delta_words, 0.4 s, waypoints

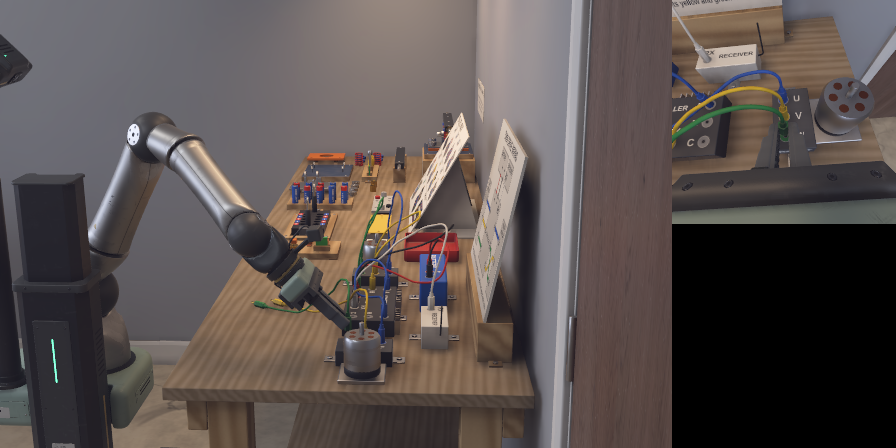R 0 597 1568, 71 70 -6, -9 0 -100, 10. Base. Camera 670, 0 26 97, 100 2 0

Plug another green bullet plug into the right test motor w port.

R down 13 tipnear 1 tipright 1 close 10 B500500500
